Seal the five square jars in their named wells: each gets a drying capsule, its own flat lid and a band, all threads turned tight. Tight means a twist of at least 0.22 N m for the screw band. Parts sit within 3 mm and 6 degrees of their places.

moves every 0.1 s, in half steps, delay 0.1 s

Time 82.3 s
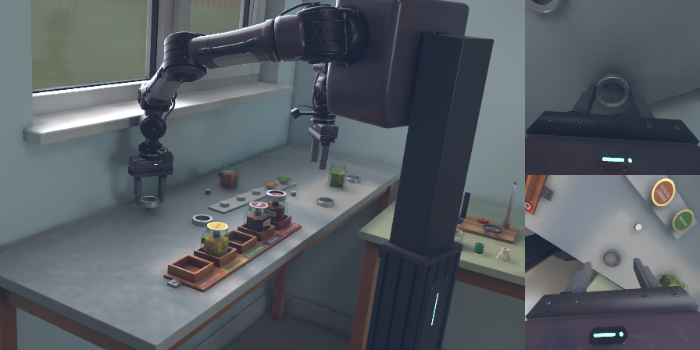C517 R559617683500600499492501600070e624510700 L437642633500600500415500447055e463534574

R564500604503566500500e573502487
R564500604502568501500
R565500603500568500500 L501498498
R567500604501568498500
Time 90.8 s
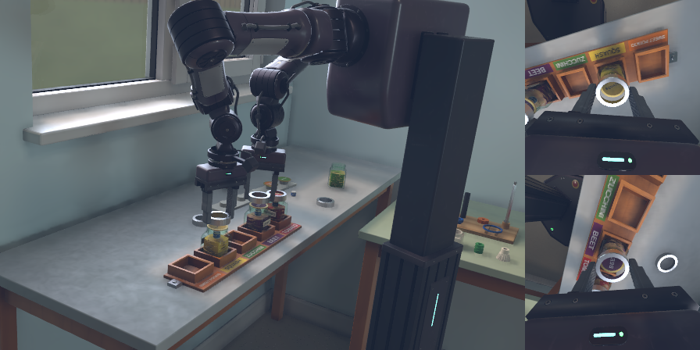C517 R510622603500600500400500505055e547520658 L486622562500600500423500436055e477515498

hold
R503506500 L503506500
R503514500 L503512500
R503516500e501516498 L503514500
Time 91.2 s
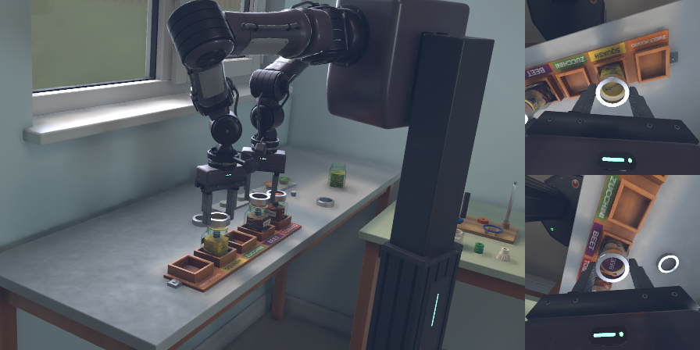C517 R511624602500600500400500505055e547521657 L486624562500600500424500435055e476515499

R503512500e501520498 L503514500
R503506500e501514498
hold
hold
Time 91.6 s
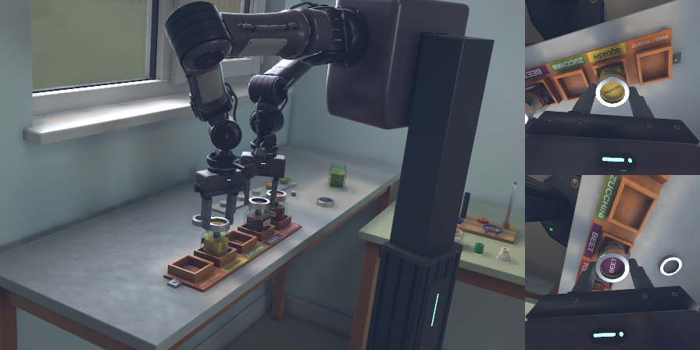C517 R511626602500600500400500506055e547524658 L486626562500600500423500436055e476516499

hold
R503500500500500500513 L503500500500500500513
hold
hold
hold
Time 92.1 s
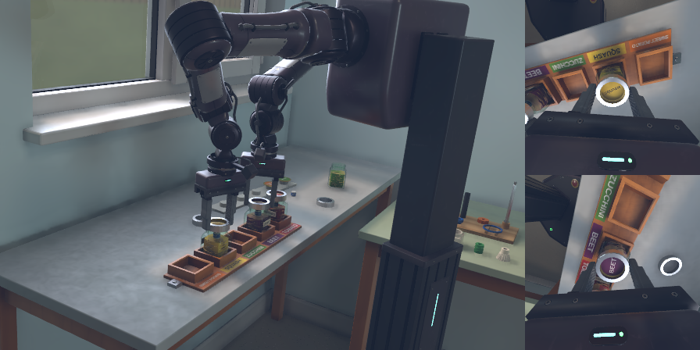C517 R511626602500600500400500506055e547524657 L486626562500600500423500436055e476516499

hold
hold
R503498500502476501500e498502496 L503498500500478500500
R503500500500436500500e498500496 L503500500500438500500
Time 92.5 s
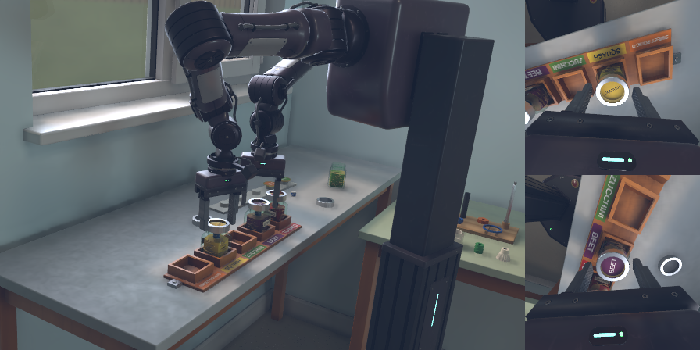C517 R511626602500600500400500498068e547524657 L487626562500600500428500430068e476516499

R503502500500414500500 L503502500500416500500
R503502502500416500500 L502502501500420500500
R504500501500440500500 L502500501500442500500
R503498500499474502500 L503500500500474500500
